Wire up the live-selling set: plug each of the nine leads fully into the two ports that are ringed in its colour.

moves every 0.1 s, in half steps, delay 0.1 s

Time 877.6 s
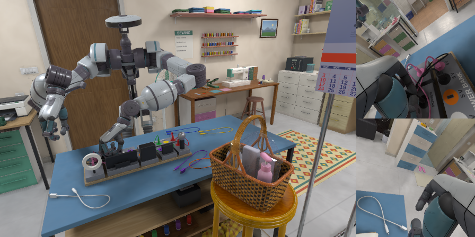C521 R375584432500600499492499400009t524537633i526579635m509554592e298574532 L413629465505599488576503565000t524452633i528431635m509444579e522548549

L501528499
L503526500
hold
L501520501
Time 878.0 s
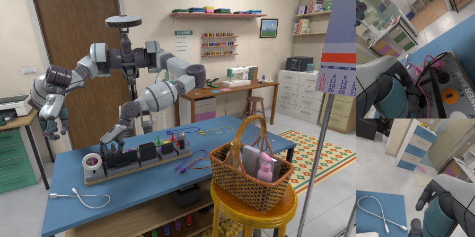C521 R375584432500600499492499400009t524537633i526579635m509554592e298574532 L413630465505599488576504565000t524453632i528431634m509444579e521549549

L501514501
L500508500
L500502500
hold
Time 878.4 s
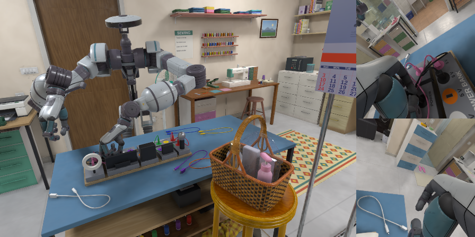C521 R375584432500600500492500400009t524537633i526579635m509554592e298574532 L413630465505599489576503565000t524453632i528431634m509444579e521549549

hold
hold
hold
hold
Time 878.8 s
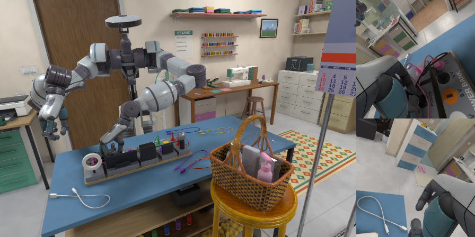C521 R375584432500600499492499400009t524537633i526579635m509554592e298574532 L413630465505599489576503565000t524452633i528431635m509444579e521548549

L500500500
L500498500
L500498500
Lt501496498i500504498
Lt501497499i500502499m500500501
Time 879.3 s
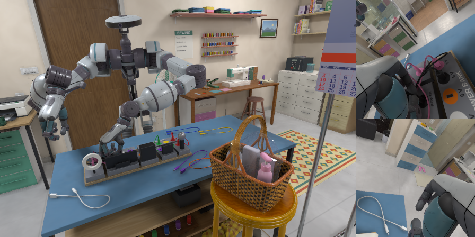C521 R375584432500600500492500400009t524537633i526579635m509554592e298574532 L413630465506599489576503565000t524452633i528431635m509444579e522548549

Lm500501502
Lm500501503
Lt501498499i500501499m500501503
Lt501503500i500497500m500501506
Lt500508500i499492500m500500508
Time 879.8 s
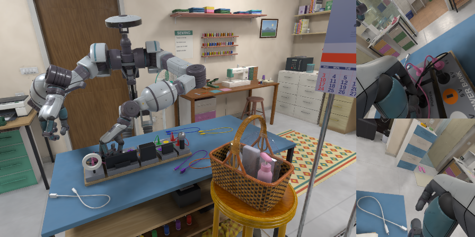C521 R375584432500600499492499400009t524537633i526579635m509554592e298574532 L413630465506599489576503565000t524453633i527431635m509445582e522548549

Lt500509500i499491500m500500508
Lt500507500m500500507
hold
hold
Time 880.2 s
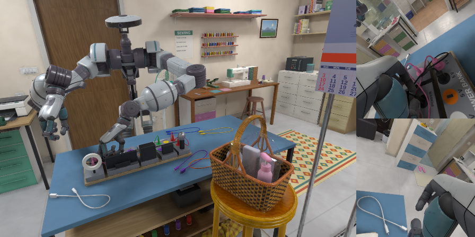C521 R375584432500600499492499400009t524537633i526579635m509554592e298574532 L413629465506599489576503565007t524461633i526422635m509446592e522548549

Li500499500
hold
L500500500
R497506497 L500490500
R493516496 L500474500e504480499
R487534493 L500448500e507464496
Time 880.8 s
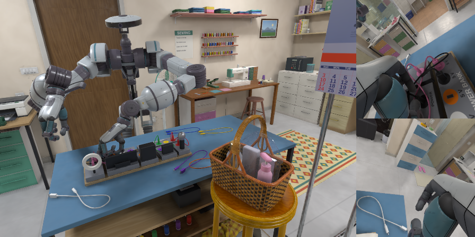C521 R375585431500600500492500400009t524537633i526579635m509554592e298574532 L413628465506599489576503565009t524462633i526421635m509446593e522548549

R484550490 L500422500e511452497
R479564487 L503402494510490504500e508448497
R475568486 L510388484523472511500e503444494
R472576483 L524396462531456517500
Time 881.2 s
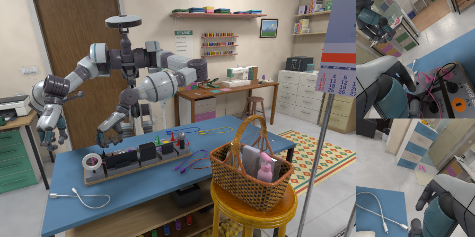C521 R371595429500600500492500400009t524537633i526579635m509554592e297577534 L413612465504600492573502568009t524462633i526421635m509446593e523540548

R472582483 L545422432535450521500
R473580482 L562448407535450524500
R473578482 L572464397531450528500e489502491
R475578483500502500500 L574470398527450530500e487506493
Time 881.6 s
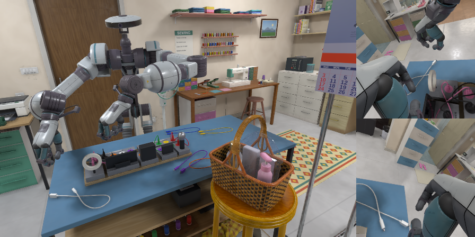C521 R365611426500600500492500400009t524537633i526579635m509554592e294582539 L422596452487598515546493588009t524462633i526421635m509446593e523534547

R473576484 L574464398523448531500e487508493
R475576486500500500500 L571458404520448534500e487508493
R476582487 L569456408518448535500e492508494
R483576489 L564454417514452534500e494504497
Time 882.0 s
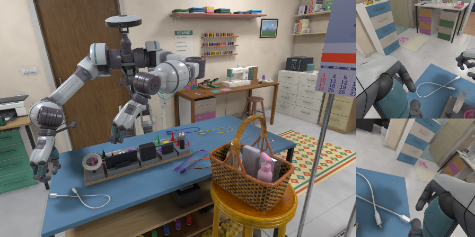C521 R359629422500600501492501400009t524537633i526579635m509554592e294588542 L437587430454586521511483598009t524462633i526421635m509446593e519536545

R490568493 L555456428508458531500e497502497
R494550497 L543464446504468524500
R497536500 L528474466501478516500
R499518501 L513486482500486508500
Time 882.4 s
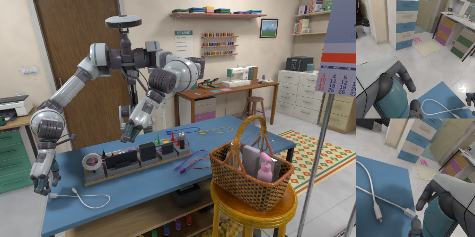C521 R358640421500600501492501400009t524537633i526579635m509554592e295591544 L445580418437576513493478597009t524462633i526421635m509446593e518536544

R500506500 L506492492
L501500499
hold
hold
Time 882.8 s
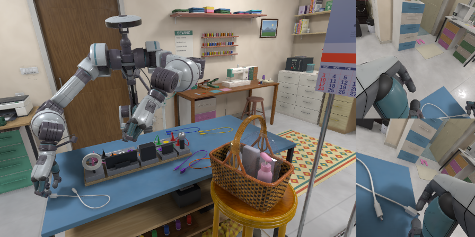C521 R358641421500600500492500400009t524537633i526579635m509554592e296592544 L446578417434575510489478597009t524462633i526421635m509446593e519536545

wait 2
R500500497
R500502494
R501506490500502500500
R501506490
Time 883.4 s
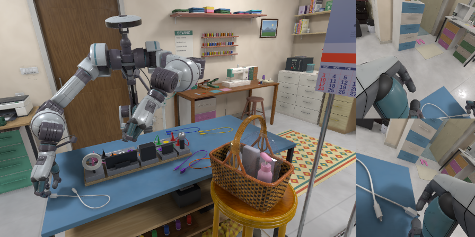C521 R358642420500600500492500400009t524537633i526579635m509554592e296592544 L446578417434575510489478597009t524462633i526421635m509446593e519536545

R501506490
R501506490499500499500
R500510492
R500512494
